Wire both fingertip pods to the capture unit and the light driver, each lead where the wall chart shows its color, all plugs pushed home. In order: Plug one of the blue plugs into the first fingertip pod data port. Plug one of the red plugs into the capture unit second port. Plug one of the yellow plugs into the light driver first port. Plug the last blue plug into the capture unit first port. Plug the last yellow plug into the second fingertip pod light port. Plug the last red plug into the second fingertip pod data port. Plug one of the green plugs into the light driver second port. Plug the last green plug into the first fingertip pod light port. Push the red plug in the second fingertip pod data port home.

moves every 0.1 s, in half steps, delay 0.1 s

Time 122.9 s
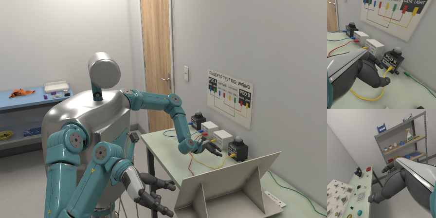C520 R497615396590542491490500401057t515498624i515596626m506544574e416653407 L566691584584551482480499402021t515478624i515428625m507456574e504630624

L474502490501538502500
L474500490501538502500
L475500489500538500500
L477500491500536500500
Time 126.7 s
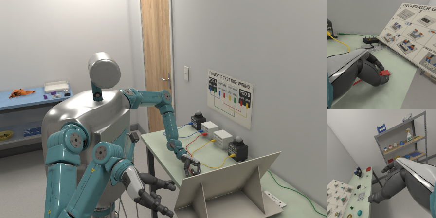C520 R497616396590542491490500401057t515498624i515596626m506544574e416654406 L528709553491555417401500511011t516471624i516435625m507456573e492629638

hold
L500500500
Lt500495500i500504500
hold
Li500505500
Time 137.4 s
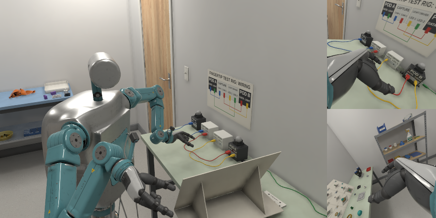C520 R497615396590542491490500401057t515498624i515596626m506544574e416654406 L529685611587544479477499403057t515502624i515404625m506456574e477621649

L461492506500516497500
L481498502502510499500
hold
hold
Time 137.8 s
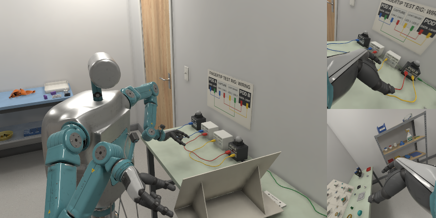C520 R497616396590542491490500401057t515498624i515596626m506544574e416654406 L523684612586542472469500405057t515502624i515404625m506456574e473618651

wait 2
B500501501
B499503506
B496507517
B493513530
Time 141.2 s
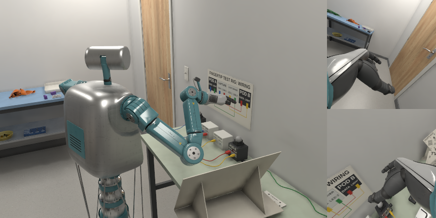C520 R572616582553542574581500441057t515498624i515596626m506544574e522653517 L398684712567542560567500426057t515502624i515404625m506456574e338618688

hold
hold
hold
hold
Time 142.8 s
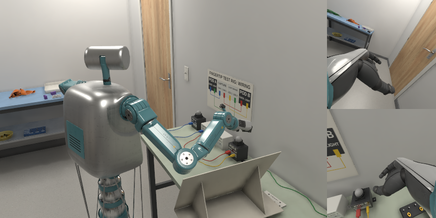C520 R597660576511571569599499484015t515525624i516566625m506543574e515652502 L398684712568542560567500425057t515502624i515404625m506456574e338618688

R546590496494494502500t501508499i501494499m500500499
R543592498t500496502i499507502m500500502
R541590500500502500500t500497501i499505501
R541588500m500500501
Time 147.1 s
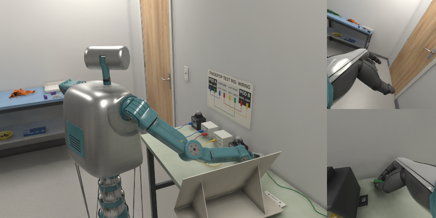C520 R617709585508573568599500488001t516535624i516559625m507544565e523658533 L398684712568542560567500425057t515502624i515404625m506456574e338618688

R496452498502500499500t501513496i502488496m500501498
R495434497504500499500
R494416492507500499500
R490404490513500500500
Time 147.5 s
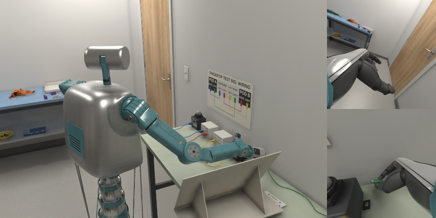C520 R616695585509571570599500488001t516536624i516559625m507545563e521658525 L398684712568542560567500425057t515502624i515404625m506456574e338618688

R487398490517500499500t501513495i502486495m500500499e496486449
R488396489517500499500t501516494i503483494
R487396487517500499500t502520493i504480492
R485396489517500499500t502522491i504478490
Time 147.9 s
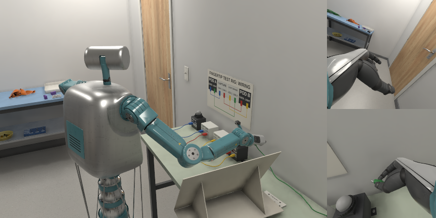C520 R614672583510562578599500487000t516536624i517559625m507545563e520655515 L398684712568542560567500425057t515502624i515404625m506456574e338618688

R487396490519500498500t503525489i504475488
R488396489519500498500t502524490i501476489
R490396488517500499500t502516494i499483493m500501499
R490396488517500499500t502511496i500489496
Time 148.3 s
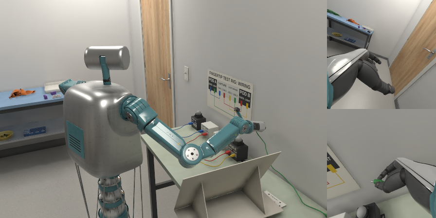C520 R611649580512551585599500487000t516536624i517558625m507545562e521651510 L398684712568542560567500425057t515502624i515404625m506456574e338618688

R490394488519498498500
R493394485519498498500t502512496m500500501
R496396485517496499500
R496396485517494499500
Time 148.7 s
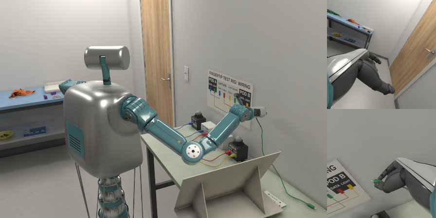C520 R609626578511539591599500488001t517536624i516559625m507546562e524645508 L398684712568542560567500425057t515502624i515404625m506456574e338618688

R497396484517494499500
R497396484520494499500
R496396485520494499500
R496396485517496499500t501514495i502487495
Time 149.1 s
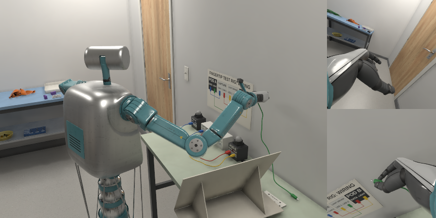C520 R608603575507526596600501493001t517536624i516559625m507545563e528637509 L398684712568542560567500425057t515502624i515404625m506456574e338618688

R496396485517496499500t501513496i502489496
R496396485519496498500t501514495i502487495
R496398485519494498500t501517494i503484494
R496396485519494498500t501520492i503481492
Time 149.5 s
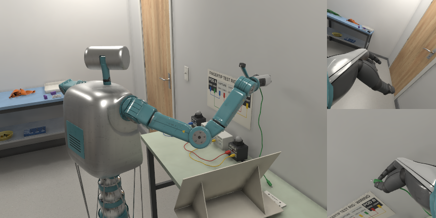C520 R607580572504513599600500496001t517536624i516559625m507545563e533628511 L398684712568542560567500425057t515502624i515404625m506456574e338618688

R493400485517494499500t502523490i504478490
R484406484516494500500t502526488i505476488
R463426481513492500500t503528487i506473487
R444446476510488500500i505473486
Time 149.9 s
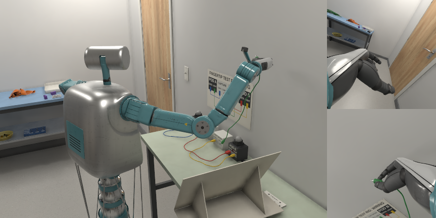C520 R603560568498502600600500502000t517537624i516558624m507546563e536618514 L398684712568542560567500425057t515502624i515404625m506456574e338618688

R423466473504484499500
R409480471502482499500t502525489i505476489
R403488476500480500500t501522491i504479491
R400492486500480500500t502525489i505476489
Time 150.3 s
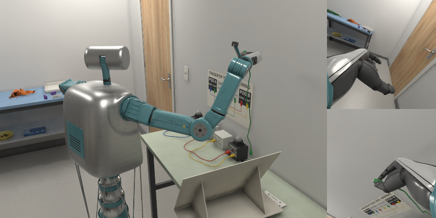C520 R584554562486500599599500514000t517537624i516558624m507546563e533620507 L398684712568542560567500425057t515502624i515404625m506456574e338618688

R404496506500480500500t502528487i505473487
R406498528500482500500
R409500547500484500500
R411504555500486500500i505473486
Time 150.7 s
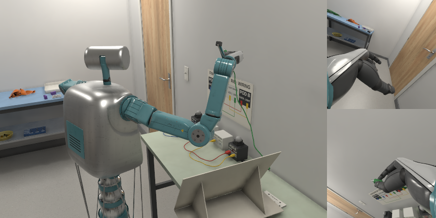C520 R563553567474499597597500526000t517537624i517558625m507546563e532625507 L398684712568542560567500425057t515502624i515404625m506456574e338618688

R412504560498484501500
R412504560500484500500
R416502556499486498500
R423502551499488498500
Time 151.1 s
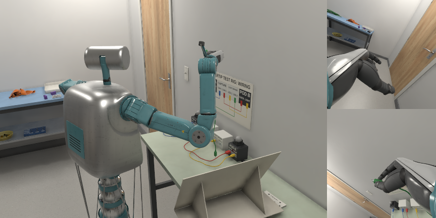C520 R544554580464500593593500536000t517537624i516558624m507546563e532626509 L398684712568542560567500425057t515502624i515404625m506456574e338618688

R441502538500490500500
R462502526t502525489i505476489
R482500512500496500500t501522491i504478491
Rt500515494i502485494m500500499
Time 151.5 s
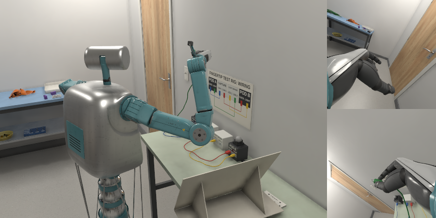C520 R534555586460500592592500540000t517537624i516558625m507546563e533625510 L398684712568542560567500425057t515502624i515404625m506456574e338618688

Rt500511496i502489496
hold
hold
hold
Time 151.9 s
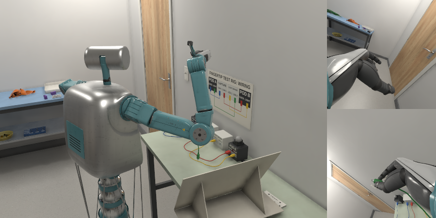C520 R534555586460500591591500540001t517536624i516559625m507546562e533625510 L398684712568542560567500425057t515502624i515404625m506456574e338618688

hold
hold
hold
hold
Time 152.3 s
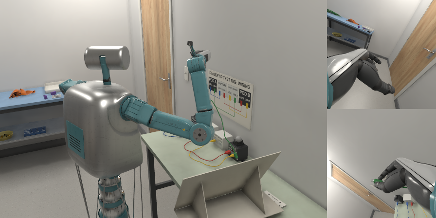C520 R534555586460500591591500540001t517536624i516559625m507546562e533625510 L398684712568542560567500425057t515502624i515404625m506456574e338618688

hold
hold
hold
hold
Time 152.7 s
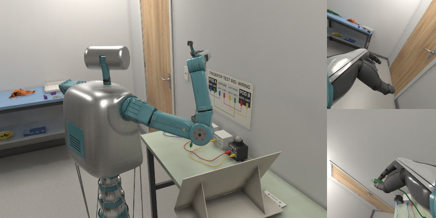C520 R534555586460500591591500540001t517536624i516559625m507546562e533625510 L398684712568542560567500425057t515502624i515404625m506456574e338618688

B500501500
B501507500
B503516500
B505525500
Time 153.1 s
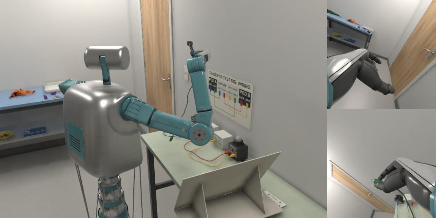C520 R533555588460500591591500540001t517536624i516559625m507546562e531625513 L396684714567542560567500425057t515502624i515404625m506456574e336618691

B507533500
B509541500
B511547500
B512553501
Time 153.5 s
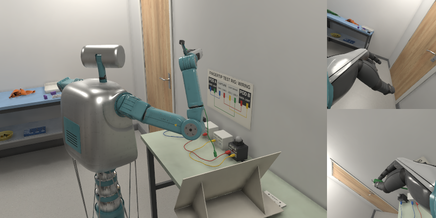C520 R524555604460500591591500540001t517536624i516559625m507546562e522625528 L387684730568542560567500425057t515502624i515404625m506456574e328618707

B512558501
B513562500
B514564500
B514565501
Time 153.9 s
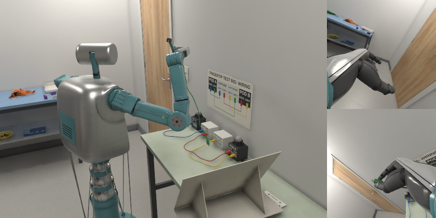C520 R510554629459500591591500541001t517536624i516559625m507546562e508625553 L373684755567542560567500426057t515502624i515404625m506456574e313618731

B514565501
B514564500
B513562500
B512558501
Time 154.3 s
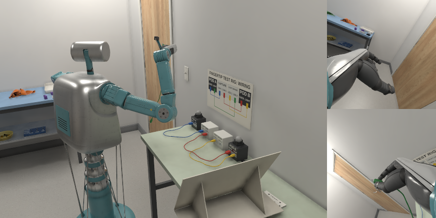C520 R495555655459500591591500541001t517536624i516559625m507546562e494625579 L358684780567542560567500426057t515502624i515404625m506456574e298618756

B511553501
B510547500
B509540500
B507532500
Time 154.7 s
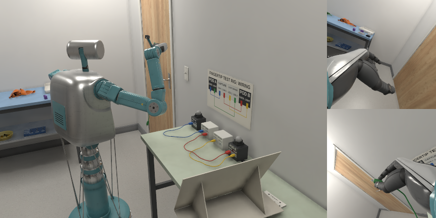C520 R483554675459500591591500541001t517536624i516559625m507546562e483625598 L346684799567542561567500426057t515502624i515404625m506456574e287618775

B505524500
B503516500
B502507500
hold
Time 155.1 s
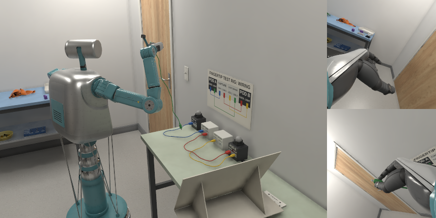C520 R479554681459500591591500541001t517536624i516559625m507546562e479625605 L342684806567542561567500426057t515502624i515404625m506456574e283618782

hold
hold
hold
hold
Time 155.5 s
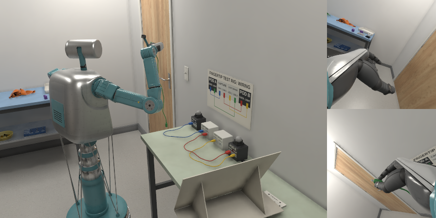C520 R480554681459500591591500541001t517536624i516559625m507546562e479625604 L343684806567542561567500426057t515502624i515404625m506456574e283618782

hold
hold
hold
hold
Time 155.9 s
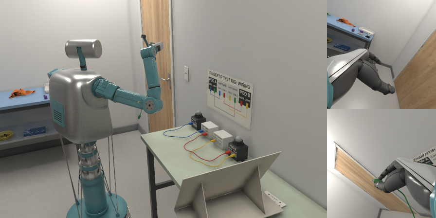C520 R480555681459500591591500541001t517536624i516559625m507546562e479625605 L343684806567542561567500426057t515502624i515404625m506456574e283618782

hold
hold
hold
hold
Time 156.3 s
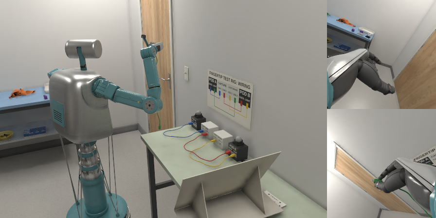C520 R480555681459500591591500541001t517536624i516559625m507546562e479625605 L343684806567542561567500426057t515502624i515404625m506456574e283618782

hold
hold
hold
hold
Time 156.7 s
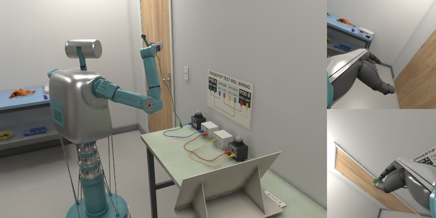C520 R480555681459500591591500541001t517536624i516559625m507546562e479625605 L343684806567542561567500426057t515502624i515404625m506456574e283618782

hold
hold
hold
hold
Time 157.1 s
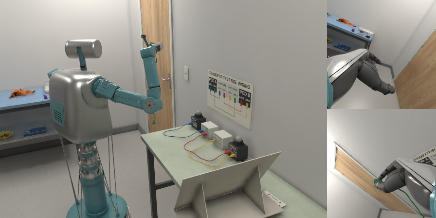C520 R480555681459500591591500541001t517536624i516559625m507546562e479625605 L343684806567542561567500426057t515502624i515404625m506456574e283618782

hold
hold
hold
hold
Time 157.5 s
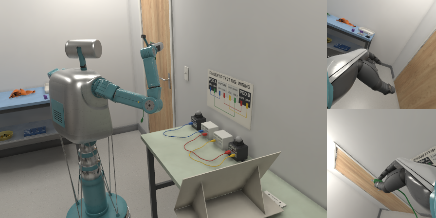C520 R480555681459500591591500541001t517536624i516559625m507546562e479625605 L343684806567542561567500426057t515502624i515404625m506456574e283618782

hold
hold
hold
hold
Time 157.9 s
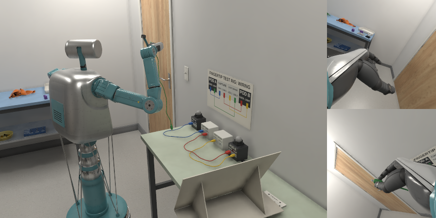C520 R480555681459500591591500541001t517536624i516559625m507546562e479625605 L343684806567542561567500426057t515502624i515404625m506456574e283618782

hold
hold
hold
hold
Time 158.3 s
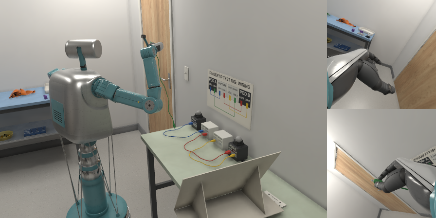C520 R480555681459500591591500541001t517536624i516559625m507546562e479625605 L343684806567542561567500426057t515502624i515404625m506456574e283618782

hold
hold
hold
hold
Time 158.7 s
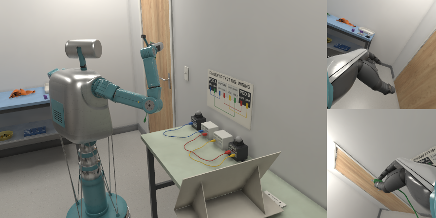C520 R480555681459500591591500541001t517536624i516559625m507546562e479625605 L343684806567542561567500426057t515502624i515404625m506456574e283618782

hold
Rt499511496i502487495m500500501
hold
hold
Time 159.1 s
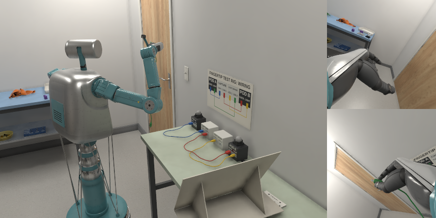C520 R480555681459500591591500541001t516536624i516558624m507545562e479625605 L343684806567542561567500426057t515502624i515404625m506456574e283618782

hold
hold
hold
hold
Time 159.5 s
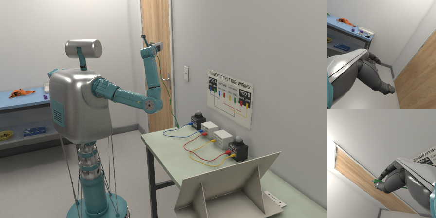C520 R480555681459500591591500541001t516535624i516558624m507545563e479625605 L343684806567542561567500426057t515502624i515404625m506456574e283618782

hold
hold
hold
hold
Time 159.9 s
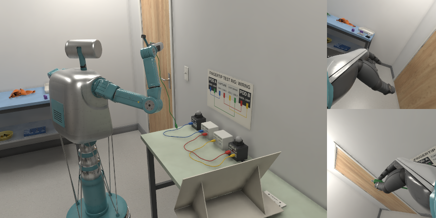C520 R480555681459500591591500541001t516535624i516558624m507545563e479625605 L343684806567542561567500426057t515502624i515404625m506456574e283618782

Rt501512496i502489496
hold
hold
hold
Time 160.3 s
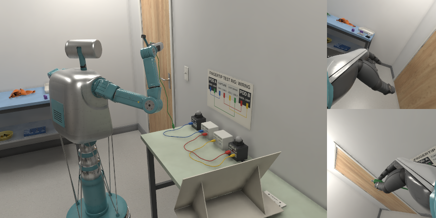C520 R480555681459500591591500541001t516535624i516558624m507545563e479625605 L343684806567542561567500426057t515502624i515404625m506456574e283618782

hold
hold
hold
hold
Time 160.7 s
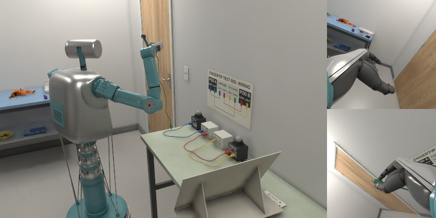C520 R480555681459500591591500541001t516535624i516558624m507545563e479625605 L343684806567542561567500426057t515502624i515404625m506456574e283618782

hold
hold
hold
hold
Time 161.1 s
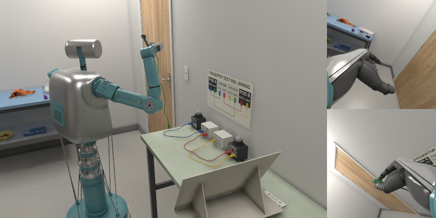C520 R480555681459500591591500541001t516535624i516558624m507545563e479625605 L343684806567542561567500426057t515502624i515404625m506456574e283618782

hold
hold
hold
hold
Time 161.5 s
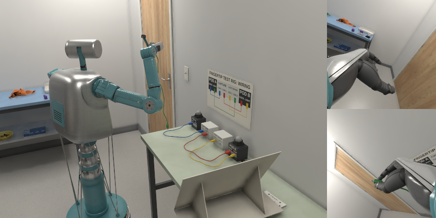C520 R480555681459500591591500541001t516535624i516558624m507545563e479625605 L343684806567542561567500426057t515502624i515404625m506456574e283618782

hold
hold
hold
Rt502512496
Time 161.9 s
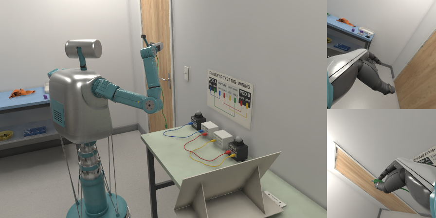C520 R480555681459500591591500541001t516535624i516558624m507545563e479625605 L343684806567542561567500426057t515502624i515404625m506456574e283618782

hold
hold
hold
hold
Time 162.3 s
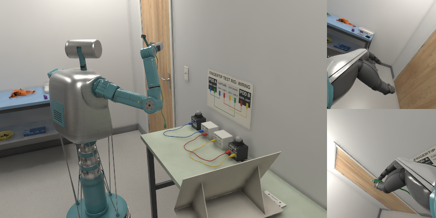C520 R480555681459500591591500541001t517535624i516558624m507545563e479625605 L343684806567542561567500426057t515502624i515404625m506456574e283618782

hold
hold
hold
hold
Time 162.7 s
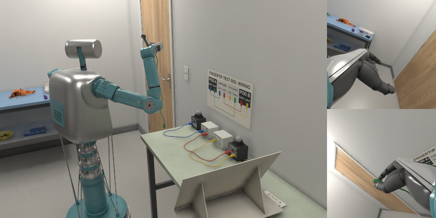C520 R480555681459500591591500541001t517535624i516558624m507545563e479625605 L343684806567542561567500426057t515502624i515404625m506456574e283618782

hold
hold
hold
hold
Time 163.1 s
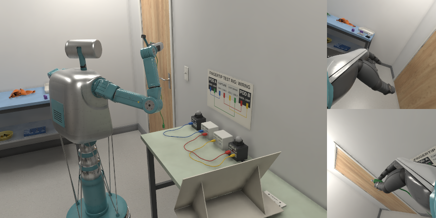C520 R480555681459500591591500541001t517535624i516558624m507545563e479625605 L343684806567542561567500426057t515502624i515404625m506456574e283618782

hold
hold
hold
hold
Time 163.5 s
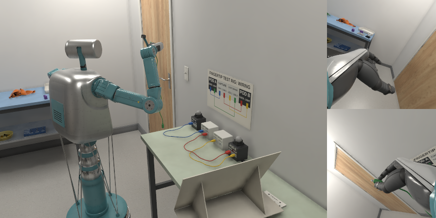C520 R480555681459500591591500541001t517535624i516558624m507545563e479625605 L343684806567542561567500426057t515502624i515404625m506456574e283618782

hold
hold
hold
hold
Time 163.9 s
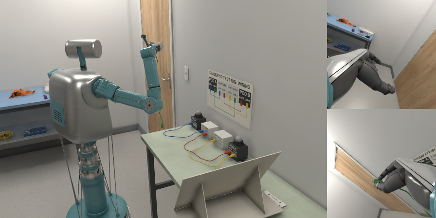C520 R480555681459500591591500541001t517535624i516558624m507545563e479625605 L343684806567542561567500426057t515502624i515404625m506456574e283618782

hold
hold
hold
hold
